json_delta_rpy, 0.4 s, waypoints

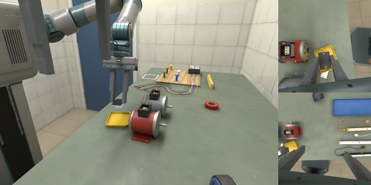R 620 -80 309, 0 0 -100, 0 -100 0, 128. L 509 178 100, 7 -27 -96, -97 -24 0, 37. Camera 860 -295 363, -45 82 -37, 88 48 0

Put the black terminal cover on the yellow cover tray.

{"right": {"position": {"x": 0.0, "y": 0.1, "z": -0.3}, "rotation": {"roll": 0.0, "pitch": -0.1, "yaw": 0.0}}, "left": {"position": {"x": -5.4, "y": 0.7, "z": -52.1}, "rotation": {"roll": 0.0, "pitch": 0.2, "yaw": 2.0}, "grip": 0.21}}
